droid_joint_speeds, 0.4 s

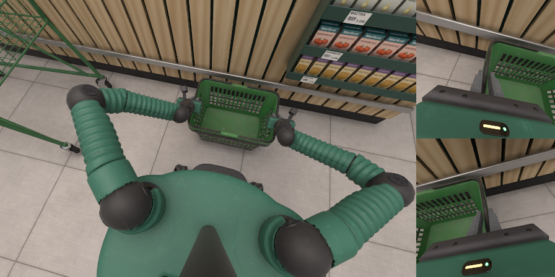R joints 58 97 59 113 18 -53 90, 596 -212 254, 71 1 -70, 0 -100 -1, 17. L joints 48 86 50 113 17 -50 108, 597 200 257, 71 0 -70, 0 -100 0, 17. Torso joints 138. Base. Camera 88 13 1099, 35 8 -93, 23 -97 0

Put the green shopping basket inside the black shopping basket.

[0.00, 0.00, 0.00, -0.02, 0.01, 0.03, 0.00, 1.00, 0.01, 0.01, 0.00, -0.02, 0.00, 0.04, 0.00, 1.00, -0.001, 0.000, 0.000, 0.000]
